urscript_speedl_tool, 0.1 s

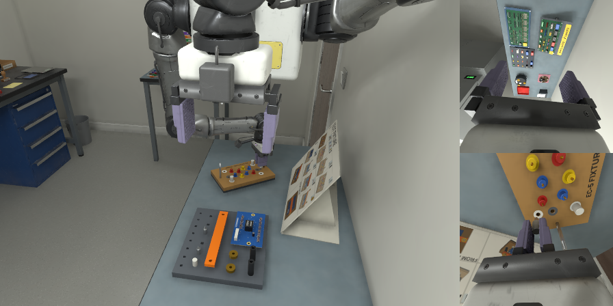R 132 690 1130, -1 100 -1, -35 0 94, 14. L -4 173 351, 0 100 0, 97 0 -24, 94. Base. Camera 779, 0 50 87, 100 0 0

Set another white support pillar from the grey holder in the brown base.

speedl(in_tool([-0.011, 0.004, 0.024, 0.00, 0.00, 0.00]), a=5) # right
rq_move(232) # right
speedl(in_tool([0.000, 0.000, 0.000, 0.00, 0.00, 0.00]), a=5) # left
rq_move(0) # left
set_base([0.000, 0.000, 0.00])
